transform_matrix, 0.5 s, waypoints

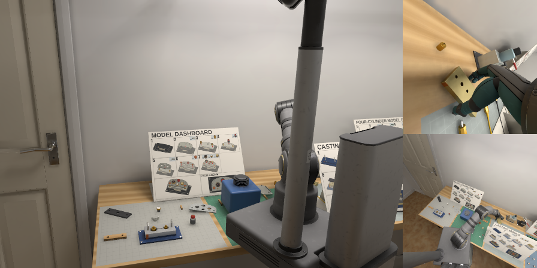R 361 -462 835, -21 -5 -98, 27 -96 0, 69, tips 13 -2 104, 18 80 105, 4 80 105. Base. Camera -530 777 1472, 79 -55 -27, -57 -82 1
matrix: 0.940 0.271 -0.207 0.361 0.265 -0.963 -0.054 -0.462 -0.214 -0.004 -0.977 0.835; gripper: 0.069; thumb: 0.013 -0.002 0.104; index: 0.018 0.080 0.105; middle: 0.004 0.080 0.105
base: 0.000 0.000 0.000

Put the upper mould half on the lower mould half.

matrix: 0.941 0.271 -0.202 0.361 0.264 -0.963 -0.061 -0.462 -0.211 0.004 -0.977 0.835; gripper: 0.056; thumb: 0.013 0.005 0.104; index: 0.018 0.073 0.105; middle: 0.004 0.074 0.105
base: 0.000 0.000 0.001
